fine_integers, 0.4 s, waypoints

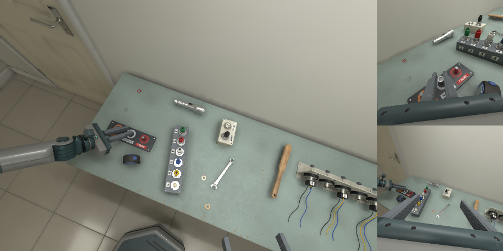R 548 -99 1169, 68 54 -50, 57 -82 -10, 128. L 634 455 860, 75 -27 -60, -34 -94 0, 19. Base. Camera 537 110 1656, 32 15 -93, 55 -83 5
54838,-9865,116895,-23397,-6638,-12979,12800,63363,45526,85976,26400,-4547,13191,1889,0,0,0

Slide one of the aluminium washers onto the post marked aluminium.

54830,-9868,116897,-23382,-6635,-12992,12800,63540,45305,86042,26403,-4546,13192,1697,0,3,-1
